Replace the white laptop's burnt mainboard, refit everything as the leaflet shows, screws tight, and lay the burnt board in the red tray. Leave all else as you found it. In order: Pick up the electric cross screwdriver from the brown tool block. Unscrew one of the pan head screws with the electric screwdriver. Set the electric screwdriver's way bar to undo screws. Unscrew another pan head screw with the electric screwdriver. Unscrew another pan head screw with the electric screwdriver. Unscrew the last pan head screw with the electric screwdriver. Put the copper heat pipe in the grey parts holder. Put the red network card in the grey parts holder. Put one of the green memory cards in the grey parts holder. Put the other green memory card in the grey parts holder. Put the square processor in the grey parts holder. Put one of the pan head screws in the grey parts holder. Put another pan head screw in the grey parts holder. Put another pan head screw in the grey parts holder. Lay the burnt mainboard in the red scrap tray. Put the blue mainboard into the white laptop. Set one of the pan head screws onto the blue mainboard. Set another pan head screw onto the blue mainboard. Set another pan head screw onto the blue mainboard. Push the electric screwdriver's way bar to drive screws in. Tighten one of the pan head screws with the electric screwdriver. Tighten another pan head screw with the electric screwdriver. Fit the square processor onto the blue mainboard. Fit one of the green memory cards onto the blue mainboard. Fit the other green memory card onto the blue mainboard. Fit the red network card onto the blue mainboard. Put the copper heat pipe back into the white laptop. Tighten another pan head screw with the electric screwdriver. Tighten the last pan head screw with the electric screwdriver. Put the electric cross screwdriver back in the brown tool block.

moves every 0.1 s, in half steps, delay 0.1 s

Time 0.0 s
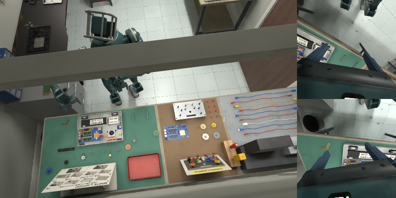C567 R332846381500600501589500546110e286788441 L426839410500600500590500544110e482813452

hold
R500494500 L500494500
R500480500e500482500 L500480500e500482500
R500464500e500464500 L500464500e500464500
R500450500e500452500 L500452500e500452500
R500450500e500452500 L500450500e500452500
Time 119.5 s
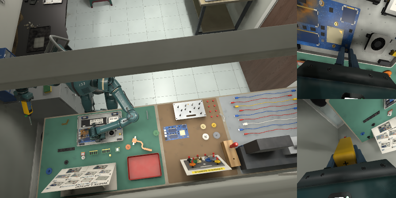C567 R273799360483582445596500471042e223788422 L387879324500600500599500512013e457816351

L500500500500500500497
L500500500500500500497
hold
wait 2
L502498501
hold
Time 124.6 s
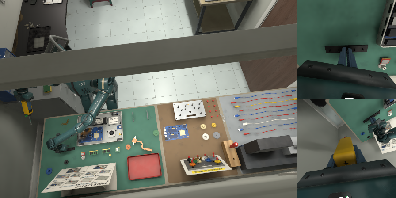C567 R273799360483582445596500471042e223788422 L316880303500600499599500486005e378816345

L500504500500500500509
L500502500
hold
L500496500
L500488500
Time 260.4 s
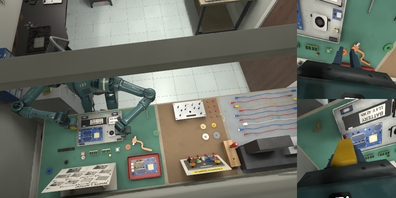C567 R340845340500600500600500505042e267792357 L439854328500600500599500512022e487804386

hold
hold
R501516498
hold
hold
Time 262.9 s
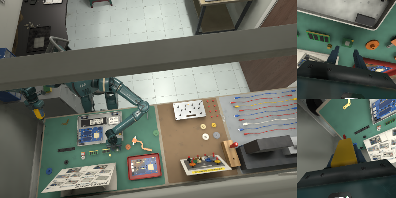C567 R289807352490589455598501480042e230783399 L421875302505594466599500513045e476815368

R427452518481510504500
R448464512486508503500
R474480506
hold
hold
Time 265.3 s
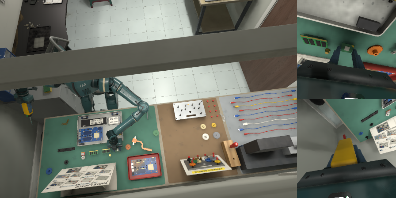C567 R275798355485582445596500474042e224788416 L421881301504594466599500513035e475817368

L500494500
L500486500
L491464506
L478446514
L448454532
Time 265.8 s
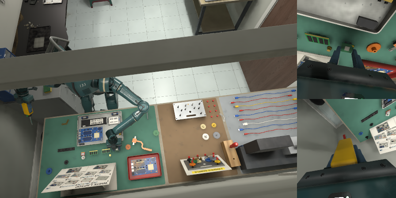C567 R275798355485582445596500474042e224788416 L420876302504594466599501513035e476816368

L422478550
L404492558
L402496561
L401496563
L402498564
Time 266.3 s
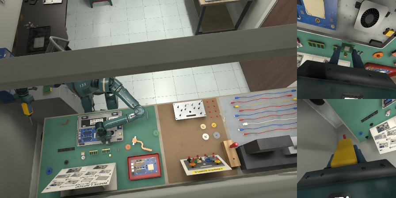C567 R275798355485582445596500474042e224787416 L399871316504594466599500513035e469819361

L405500561
L410504557
L436514541
L464522524
L488518511
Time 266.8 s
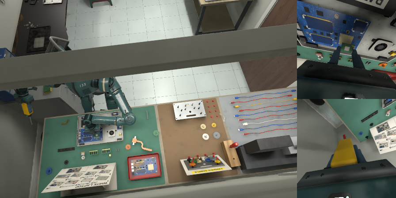C567 R275798355485582445596500474042e224787416 L378872329505594466599500513035e451826349

hold
hold
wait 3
L500500500500498500500
hold
hold
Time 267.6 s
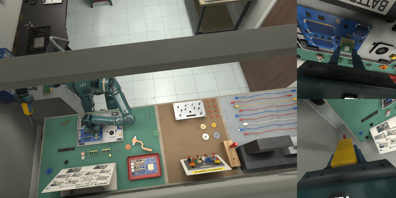C567 R275798355485582445596500474042e224788416 L377874330505594466599500514035e450827349

hold
L498506499
L498512499
L497514501500502500500
L497512501
L497508501
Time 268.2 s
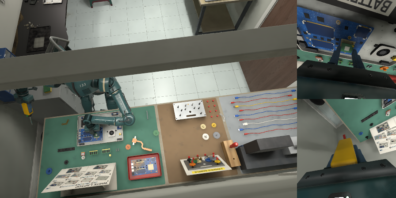C567 R275798355485582445596500474042e224788416 L376876330504594466599500513035e449828349

hold
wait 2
L502502501
L502504501
L502506501
L500506500
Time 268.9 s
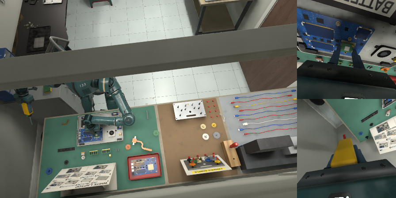C567 R275798355485582445596500474042e224788416 L376877330504594466599500513035e449829349

L501506498
L500506500
hold
L500500500
hold
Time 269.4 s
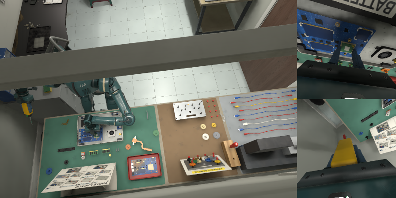C567 R275798355485582445596500474042e224787416 L376878330504594466599500513035e449829349

hold
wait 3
L500500500500500500514
L502500501500500500505
hold
L500492500
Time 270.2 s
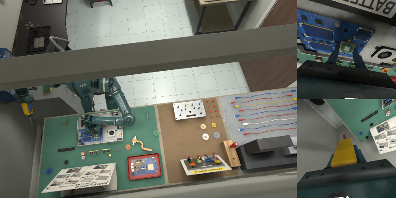C567 R275798355485582445596500474042e224788416 L376878330504594466599500513040e449829349

L500482500
L508468488
L520462470500500500540
L537470446
L553486427
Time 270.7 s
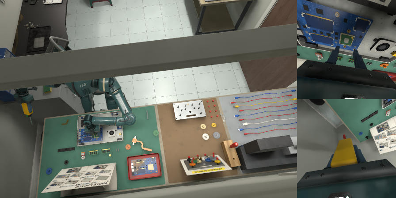C567 R275798355485582445596500474042e224788416 L379871326504594466599500513047e451826349

L561496416
L562500414
L558506419500498500500
L555510424
L540518442
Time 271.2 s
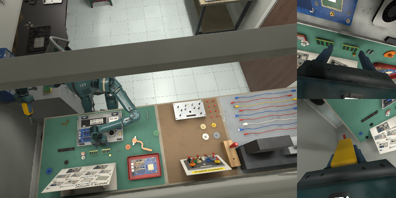C567 R275798355485582445596500474042e224788416 L394871305504594467599500514080e460820353

L523526467
L508524488
hold
hold
hold
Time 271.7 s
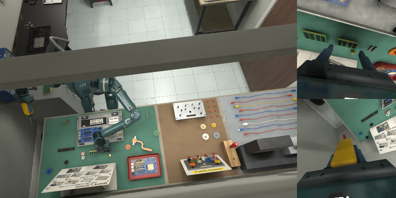C567 R275798355485582445596500474042e224788416 L398876298504594466599500514080e461821354

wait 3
L501506503
L501512503
L502518501
L500520500
L500518500
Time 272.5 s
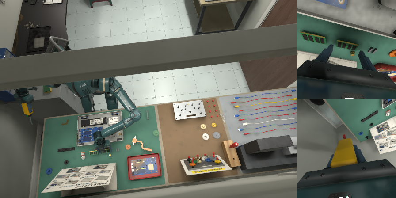C567 R275798355485582445596500474042e224788416 L398878299504594466599500514080e461822355

L500512500
L500506500
hold
hold
L500500500500502500495
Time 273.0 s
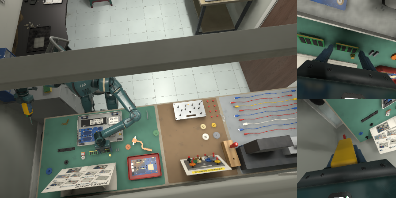C567 R275798355485582445596500474042e224788416 L398881299504594466599500514080e461823355

hold
L502500501500500500495
L502500501500498500495
hold
L500500500500500500495
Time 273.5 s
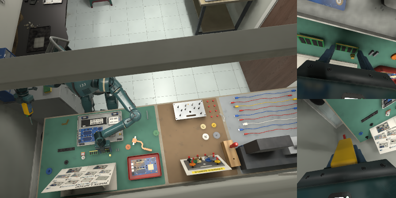C567 R275798355485582445596500474042e224788416 L398881299504594466599500514070e461823355

hold
L500500500500500500495
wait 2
L500498500
L500496500
L499488502
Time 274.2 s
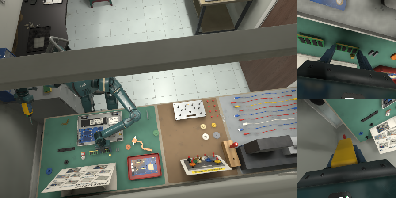C567 R275798355485582445596500474042e224788416 L398881299505594466599500514067e461823355

L495468504
L488452511
L465456529
L443472548
L426488561
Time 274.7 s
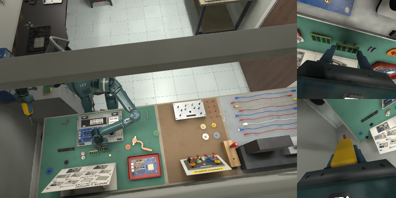C567 R275798355485582445596500474042e224787416 L393872303504594466599500514067e460820353

L421494565
L421498569
L420498571
L420498571
L419498568
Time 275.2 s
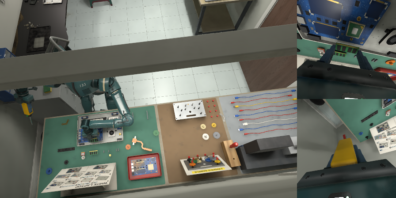C567 R275798355485582445596500474042e224787416 L373871320505594466599500514067e447824346

L424502564e424502472
L430506559502502501500e429486473
L452514542e448482481
L474522523e471494492
L492518509e491500499
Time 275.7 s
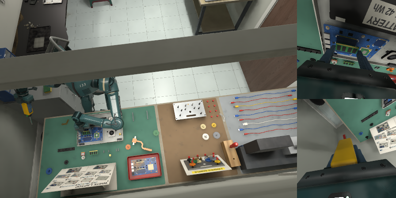C567 R275798355485582445596500474042e224788416 L357873334505594466599500513067e429824340

hold
L500500500
hold
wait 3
L500506500
L501512498
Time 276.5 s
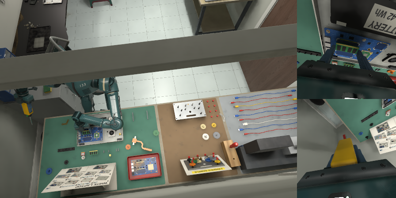C567 R275798355485582445596500474042e224787416 L356874335504594466599500513067e428824340

L503514499
L502514501
L500508500
hold
hold
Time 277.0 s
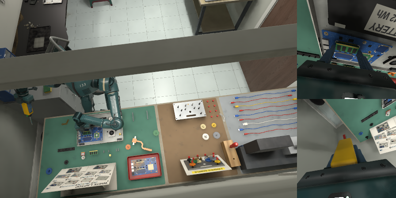C567 R275798355485582445596500474042e224787416 L356877335504594466599500513067e428825340

hold
L500502500
L500504500
L500506500
L499506502
L499506502
L500506500
